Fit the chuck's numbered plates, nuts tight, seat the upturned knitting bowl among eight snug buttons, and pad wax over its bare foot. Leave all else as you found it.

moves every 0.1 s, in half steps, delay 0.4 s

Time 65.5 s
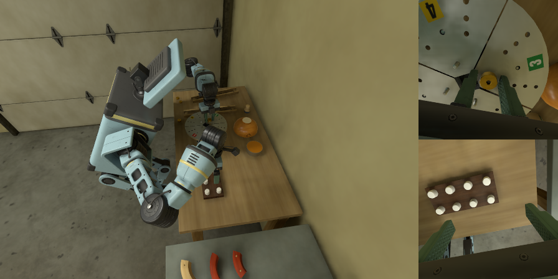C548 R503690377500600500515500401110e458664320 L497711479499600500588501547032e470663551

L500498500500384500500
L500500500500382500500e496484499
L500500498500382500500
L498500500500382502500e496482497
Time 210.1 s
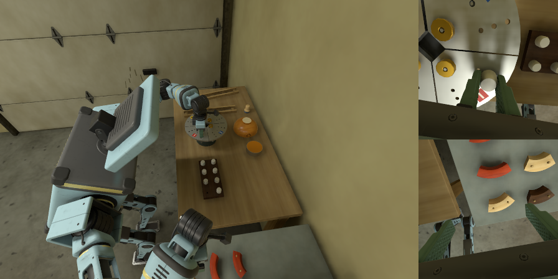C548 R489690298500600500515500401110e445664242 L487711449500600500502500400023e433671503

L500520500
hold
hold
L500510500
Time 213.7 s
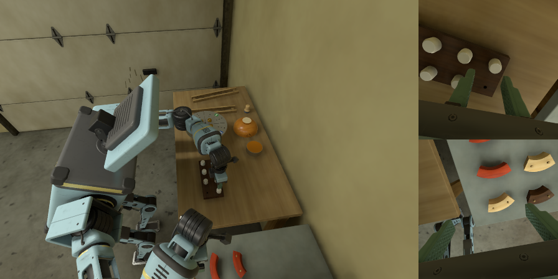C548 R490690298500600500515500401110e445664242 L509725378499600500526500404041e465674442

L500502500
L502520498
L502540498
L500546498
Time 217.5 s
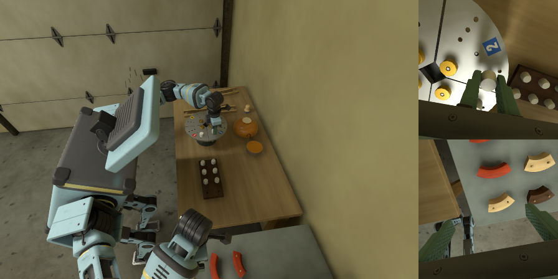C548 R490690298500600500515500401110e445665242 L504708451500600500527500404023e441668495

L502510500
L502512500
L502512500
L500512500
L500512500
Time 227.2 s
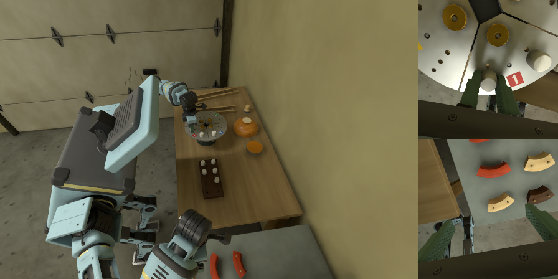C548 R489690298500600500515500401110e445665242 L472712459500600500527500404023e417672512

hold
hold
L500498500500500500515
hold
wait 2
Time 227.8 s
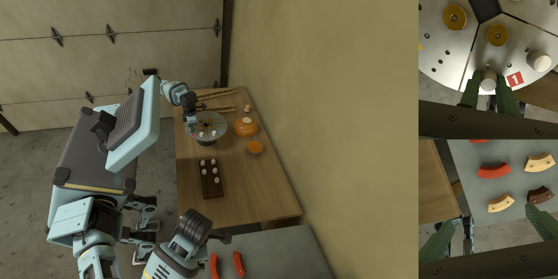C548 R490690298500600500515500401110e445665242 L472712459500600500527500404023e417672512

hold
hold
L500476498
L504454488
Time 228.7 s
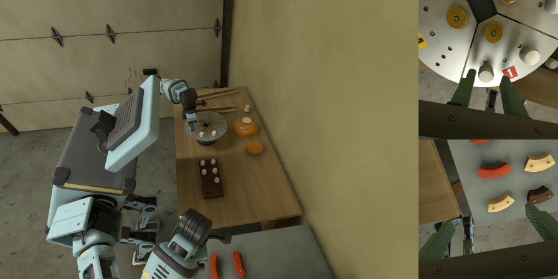C548 R489690299500600500515500401110e445665242 L473706457500600500527500404038e419670511

L549502406
L547512406
L547520408
L546534412e552506427
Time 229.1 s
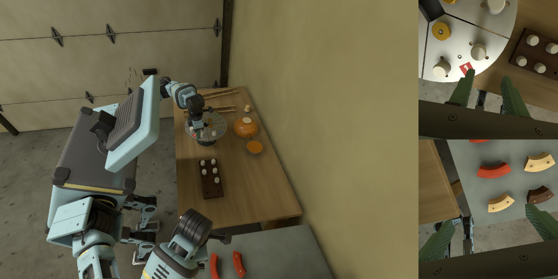C548 R490690298500600500515500401110e445664242 L483703439500600500527500404041e435666501

L545546416e546508426
L543552420
L541554421
L540558425
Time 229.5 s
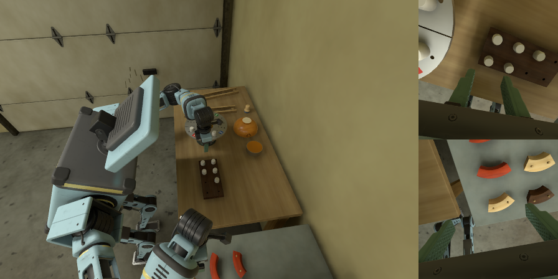C548 R490690298500600500515500401110e445664242 L493706418500600500527500404041e450666484

L537558431500500500500
L528552452
L516544472
L508526489
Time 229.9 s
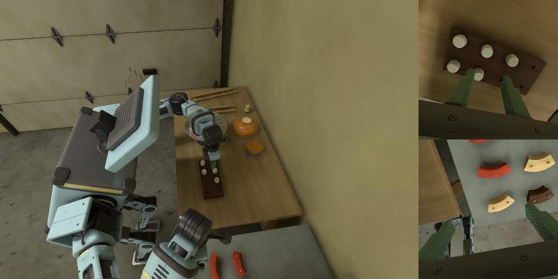C548 R489690298500600500515500401110e445664242 L502717401500600501527501404041e459669468

hold
hold
hold
L500520500
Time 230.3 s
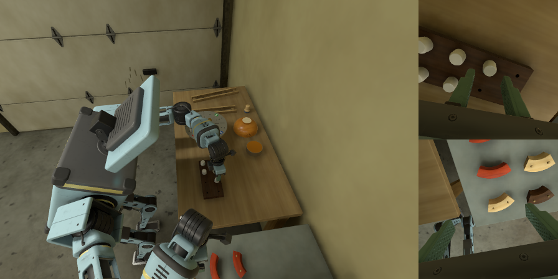C548 R490690298500600500515500401110e445664242 L507728391499600501527501404041e463675455

L500542498e500516500
L500550498
L500540500
L500522500
L500508500500500498500
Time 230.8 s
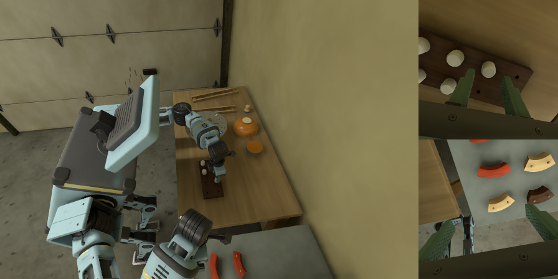C548 R489690298500600500515500401110e445664242 L507730391500600500527500404041e463677455

hold
L500500500500500500460
hold
hold
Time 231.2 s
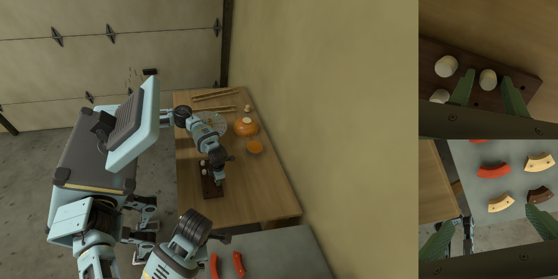C548 R490690298500600500515500401110e445664242 L507738391500600500527500404041e463681455

hold
hold
hold
L500478502
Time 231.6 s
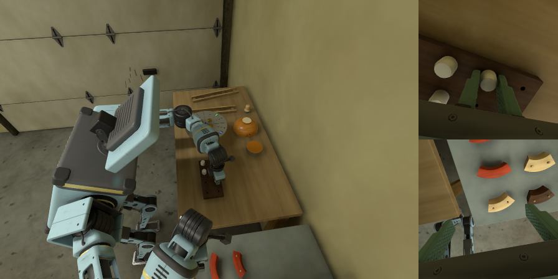C548 R490690298500600500515500401110e445664242 L507738391500600500527500404024e463681455

L501454504
L503436519
L502428537
L505430559e485460546
L506438576e482462552
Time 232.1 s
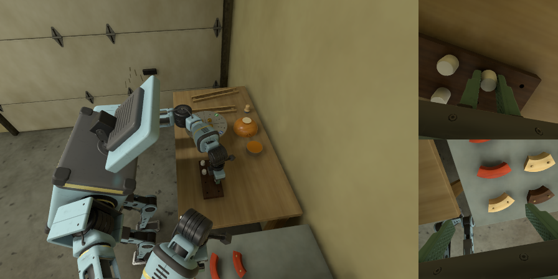C548 R490690298500600500515500401110e445664242 L507735391500600500527500404023e463680455

L508444582
L508446582
L508446582
L509448584
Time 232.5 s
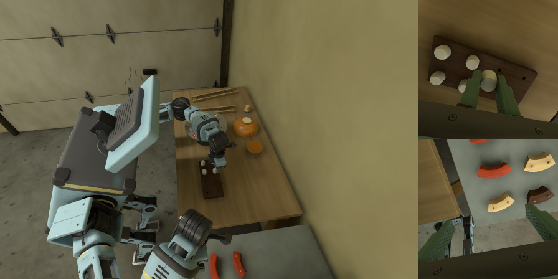C548 R490690298500600500515500401110e445664242 L508720401501600500527500404023e462672461

L509456588e475480545
L508466592e473480542
L509478597
L509488597
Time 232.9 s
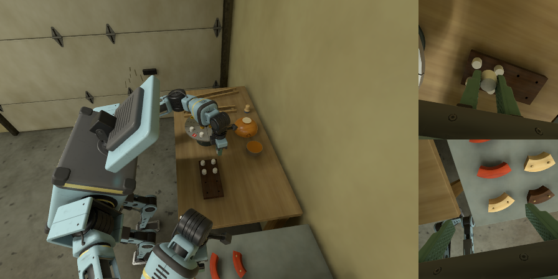C548 R490690298500600500515500401110e445664242 L510708419500600500527500404023e457667472

L509494599
L509502599
L510510595e475502531
L510516582500500502500
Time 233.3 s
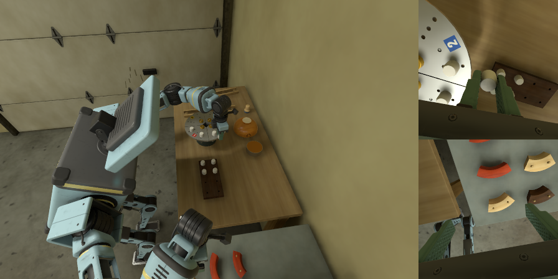C548 R489690298500600500515500401110e445664242 L512702439500600500527500404023e451664482

L506526556
L502534529
L500524510
hold
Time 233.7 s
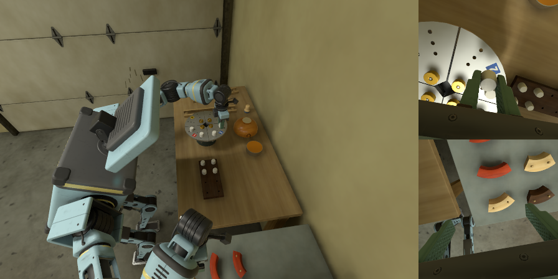C548 R489690298500600500515500401110e445664242 L514703460500600500527500404023e445665490

hold
L500500498
hold
hold
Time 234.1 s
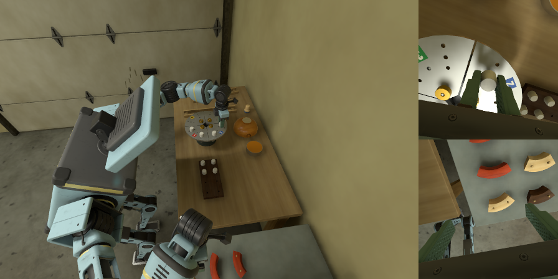C548 R490690298500600500515500401110e445664242 L515708466499600500527500404023e444667492

L502502500
L502508498500500498500
L502510498
L502510500
L500512500
L500512500
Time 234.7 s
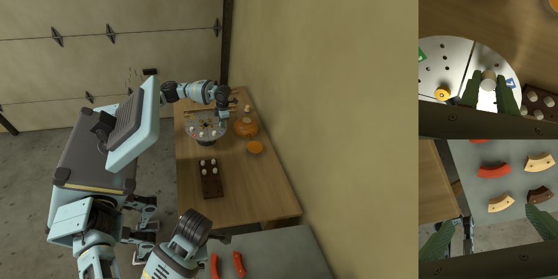C548 R489690298500600500515500401110e445664242 L515708466500600500527500404023e444667492

L500514500
L500518500
L500520500
L500522500
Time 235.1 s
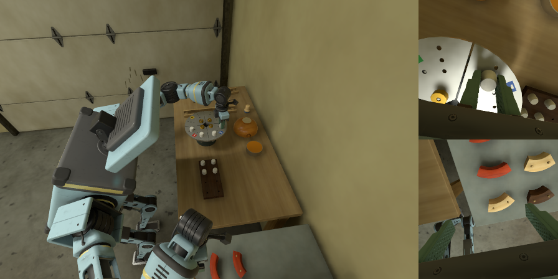C548 R489690298500600500515500401110e445664242 L515710465501600500527500404023e444669492

L500524500
L500522500
hold
hold
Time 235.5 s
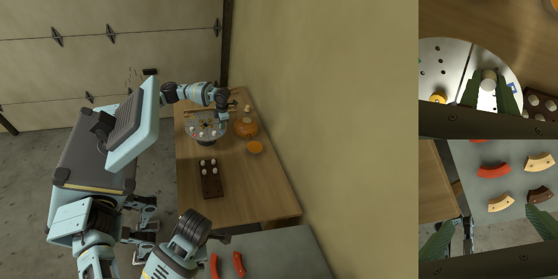C548 R489690298500600500515500401110e445664242 L515712465501600500527500404023e444669493

L500510500
L500502500
L500498500
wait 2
L500498500500500500515
hold
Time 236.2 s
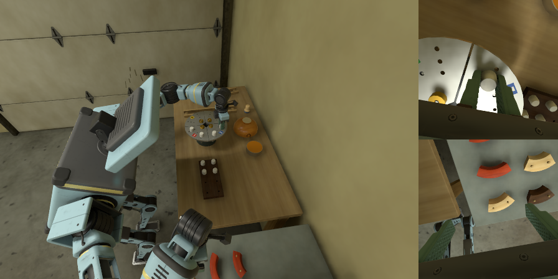C548 R489690298500600500515500401110e445664242 L515712465500600500527500404023e444670493

hold
L500500500
hold
hold
L498480498
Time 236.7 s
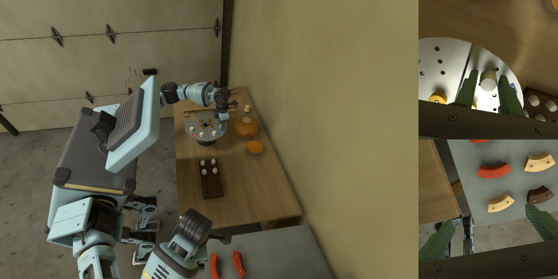C548 R490690298500600500515500401110e445664242 L515712465500600500527500404038e444670493

L497460491
L487456466e503474494
L475468437500500500503e503478492
L468482420e507490491
L463496411e512500488
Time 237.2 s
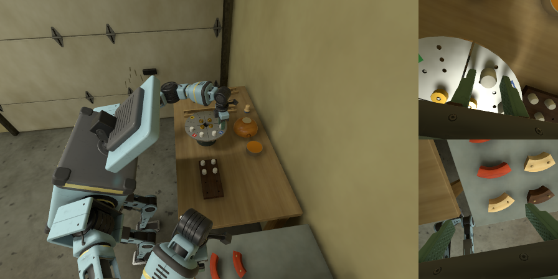C548 R490690299500600500515500401110e445664242 L515709465500600500527500404038e444669492

L463500409e513496484
L464502407e515496480
L464502407e520494473
L463506409
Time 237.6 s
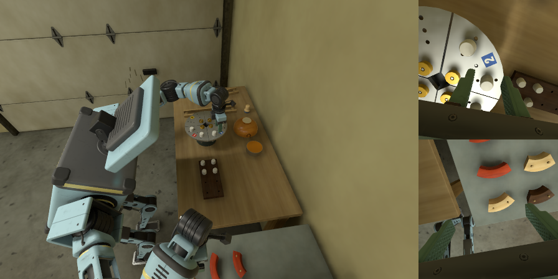C548 R489690298500600500515500401110e445664242 L510703451500600501527500404041e444665491

L465520412
L466538416
L471554425
L474566433
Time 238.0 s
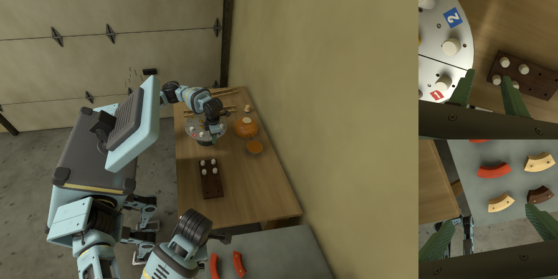C548 R489690298500600500515500401110e445664242 L501703431500600501528501404041e448664486

L477570442e518526472
L480568448
L485558463
L493546479
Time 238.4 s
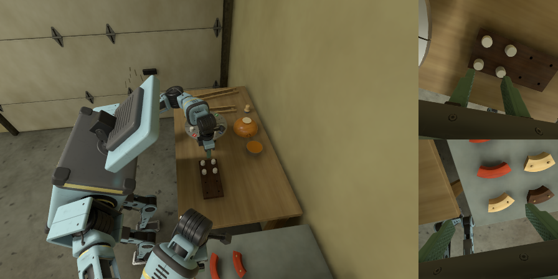C548 R489690298500600500515500401110e445664242 L494713414500600501528501404041e453667480

L497526491
hold
hold
L500522500
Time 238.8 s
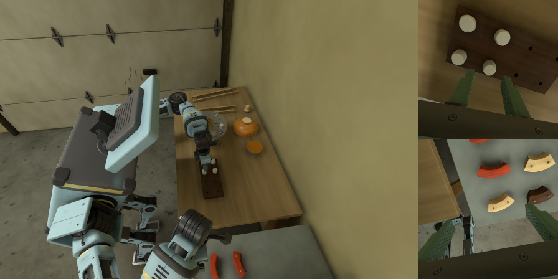C548 R490690298500600500515500401110e445664242 L490726404500600501528500404041e456674474

L500544500
L500552502
L502542502
L502524500
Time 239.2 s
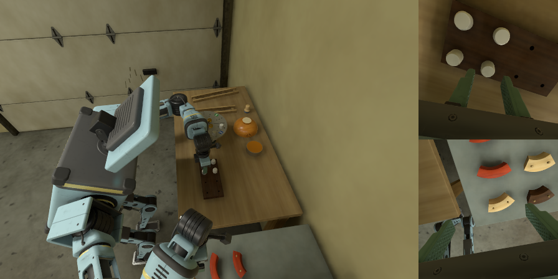C548 R489690298500600500515500401110e445664242 L490729403500600500527500404041e457675474

L500508500
L500502500500500500460
L500502500500500500460
hold
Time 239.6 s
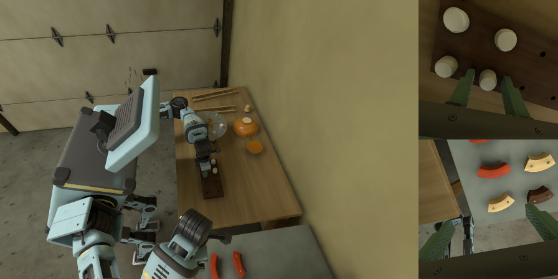C548 R490690298500600500515500401110e445664242 L490739404500600500527500404041e457681474

hold
hold
hold
L500478500
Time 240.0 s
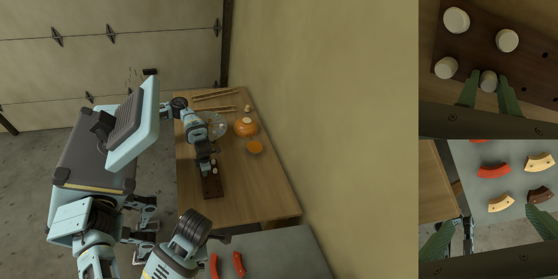C548 R489690298500600500515500401110e445664242 L490739404500600500527500404024e457681474

L500452502e499470504
L496428516e494456513
L489418531e486458526
L485416546e475460541
L483420560e468462548
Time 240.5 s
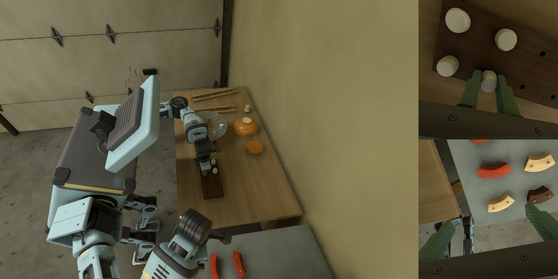C548 R490690298500600500515500401110e445664242 L490735404500600500527500404023e457681474

L481422568e464464549
L479428570e462468551
L478440578e453476553
L474454587e444486560
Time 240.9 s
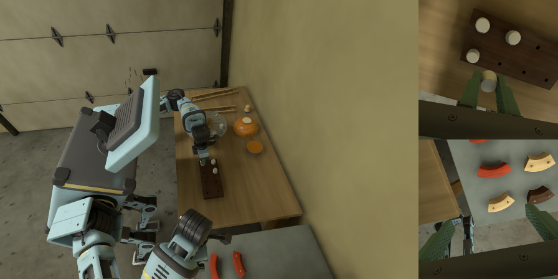C548 R490690298500600500515500401110e445664242 L488718412500600500527500404023e454672479

L473474595e438498563
L473488599e432504562
L472498601
L471502599
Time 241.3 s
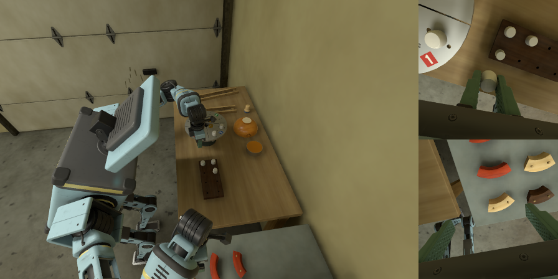C548 R490690298500600500515500401110e445664242 L483704428500600500528500404023e444665491

L470500601
L472500601
L473508595
L475516585e433510526
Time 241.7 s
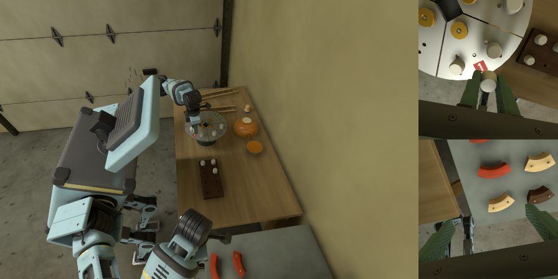C548 R489690298500600500515500401110e445664242 L477701449500600500527500404023e430665504

L483528558e451508519
L491534529
L498524510
L500508502
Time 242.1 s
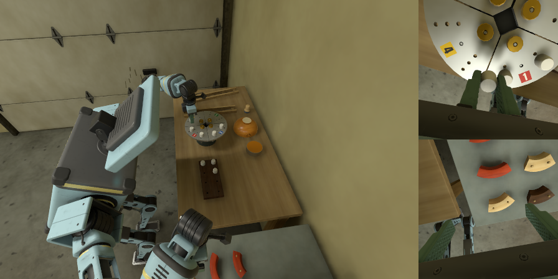C548 R489690298500600500515500401110e445664242 L471702471500600500527500404023e413669514

hold
L500500500
hold
L502504502
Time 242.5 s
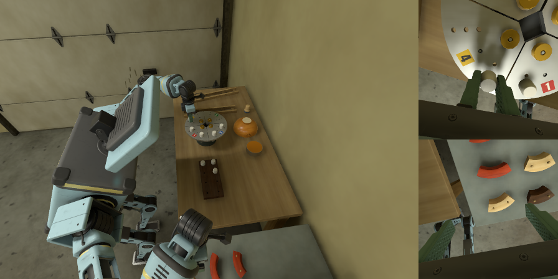C548 R490690298500600500515500401110e445664242 L470708477500600500527500404023e406671517

L500508502
L499512504
L500512502
L500512500
L500510500
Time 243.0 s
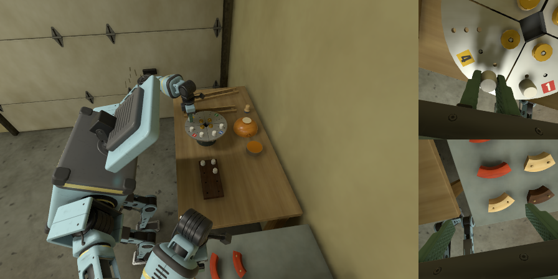C548 R490690298500600500515500401110e445664242 L470708477500600500527500404023e406671517

L500512500
L500514500
L500516500
L500518500
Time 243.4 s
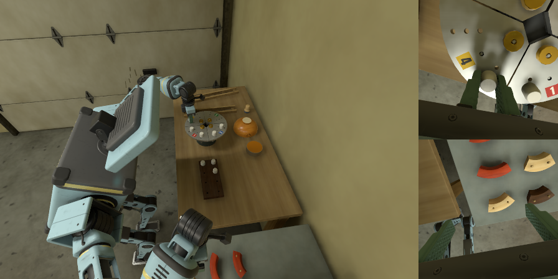C548 R489690298500600500515500401110e445664242 L470711477500600500527500404023e405672517

L500520500
L500520500
hold
hold
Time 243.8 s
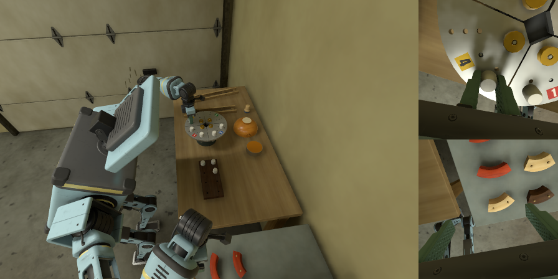C548 R489690298500600500515500401110e445664242 L470712477500600500527500404023e405673517

L500510500
L500500500
hold
L500498500
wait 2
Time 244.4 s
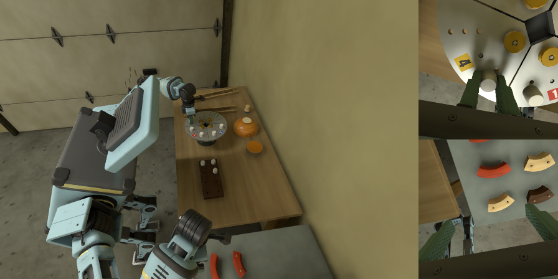C548 R489690298500600500515500401110e445664242 L470712477500600500527500404023e405673517

L500498500500500500515
hold
hold
L500500500
hold
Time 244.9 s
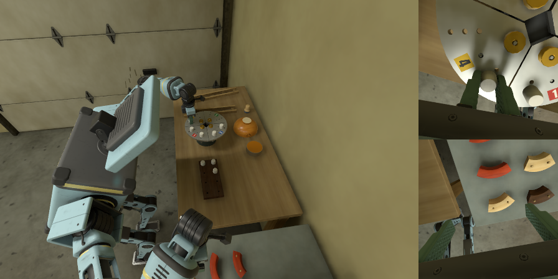C548 R490690298500600500515500401110e445664242 L470712477500600500527500404023e405673517

hold
L500478498
L503458492
L517456466500496500500
L532470438500494500503e562480477
Re502504500 L541484417500492500500e576478465
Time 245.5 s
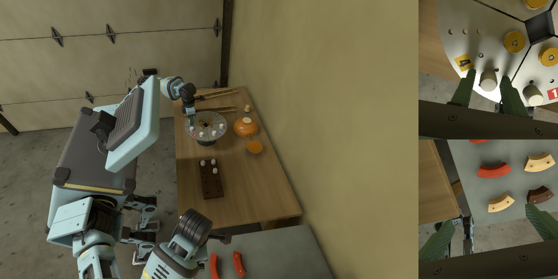C548 R490690298500600500515500401110e445664242 L470712477500600500527500404038e405673517

L544496410500492500500e579482460
L547500408500492500500
L546498410500492500500
L544500410498492500500
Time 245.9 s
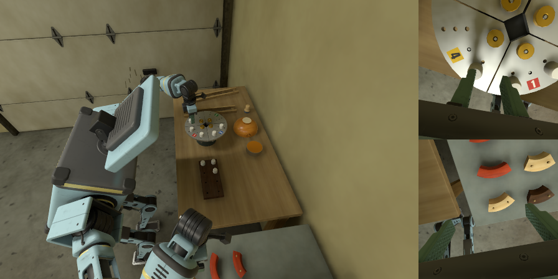C548 R489690299500600500515500401110e445664242 L473704470500600500530500404038e413670514

L544502410498492500500
L546502410500492500500e567488433
L546506410500492500500e563490431
L544516412500490500500e557498432
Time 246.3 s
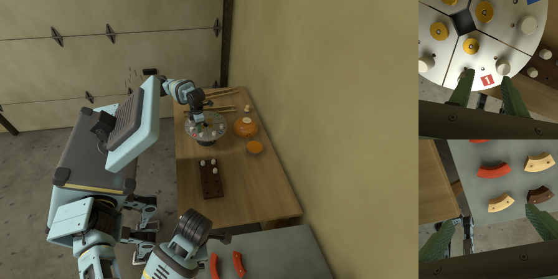C548 R490690298500600500515500401110e445665242 L483703450500600501536501407041e430667504

L541532417498490500500e551506431
L538552425498492498500
L532568434500492498500
L529574444500492500500
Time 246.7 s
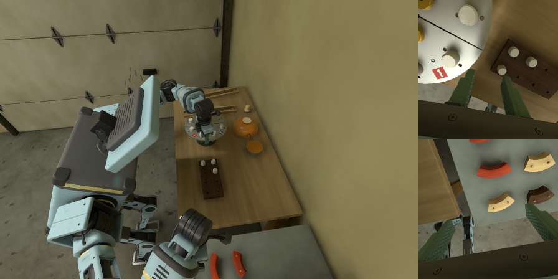C548 R490690298500600500515500401110e445665242 L493704431499600500541501409041e445665490

L526572451500492500500
L517560468
L509548483500498498500
L503528492
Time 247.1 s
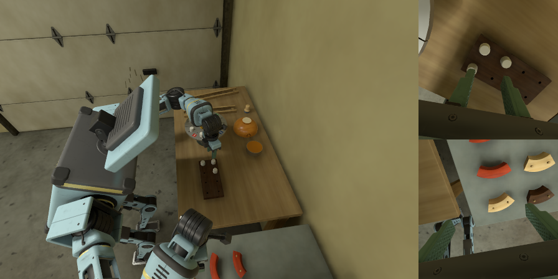C548 R489690298500600500515500401110e445664242 L501714414500600500548500412041e455669476

hold
hold
L502520498e500504500
L503542496e500514500
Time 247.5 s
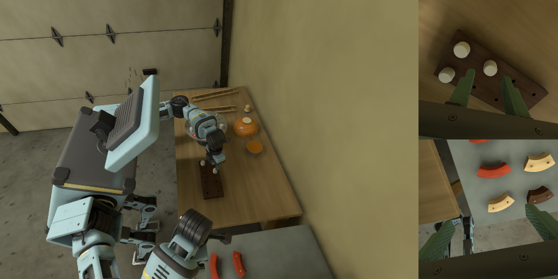C548 R490690298500600500515500401110e445664242 L505728406500600501551501414041e459676469

L502548498
L500540500
L500524500500500498500
L500508500
